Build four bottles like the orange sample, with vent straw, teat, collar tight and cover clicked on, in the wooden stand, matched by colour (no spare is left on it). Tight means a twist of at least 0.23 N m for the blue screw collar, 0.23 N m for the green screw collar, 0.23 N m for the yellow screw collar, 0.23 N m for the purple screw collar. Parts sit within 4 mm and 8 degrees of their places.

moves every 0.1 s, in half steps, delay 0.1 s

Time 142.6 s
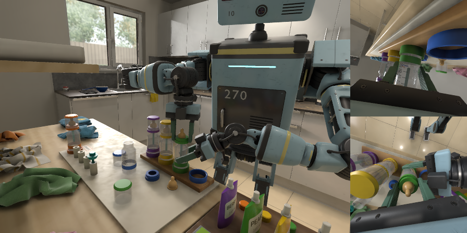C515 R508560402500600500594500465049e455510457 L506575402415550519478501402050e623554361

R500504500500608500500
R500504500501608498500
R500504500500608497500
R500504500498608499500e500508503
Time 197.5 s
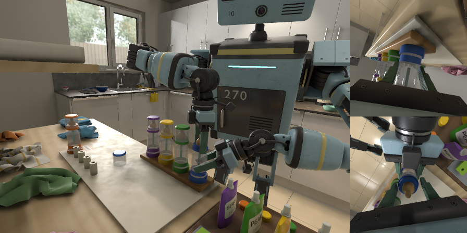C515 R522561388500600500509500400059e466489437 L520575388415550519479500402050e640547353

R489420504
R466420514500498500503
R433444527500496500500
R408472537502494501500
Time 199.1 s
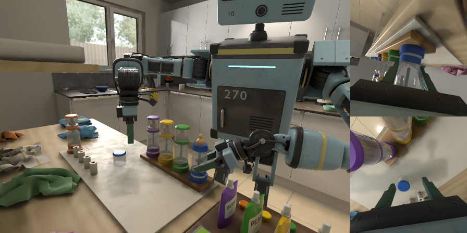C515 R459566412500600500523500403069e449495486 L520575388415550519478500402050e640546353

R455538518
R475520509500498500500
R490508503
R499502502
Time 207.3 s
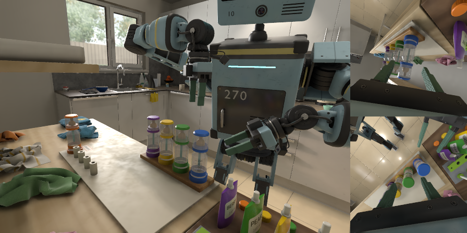C515 R519527402501600500526500403064e461471453 L543556383415550519478500402072e661531347

hold
hold
hold
hold
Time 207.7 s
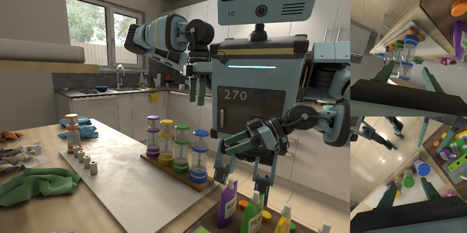C515 R519527402501600500526500403064e461471453 L542556383415550519478500402072e661531347

hold
hold
hold
hold
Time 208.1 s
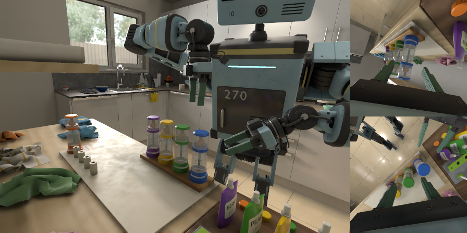C515 R519527402501600500526500403064e461471453 L542556383415550519478500402072e661531347

done
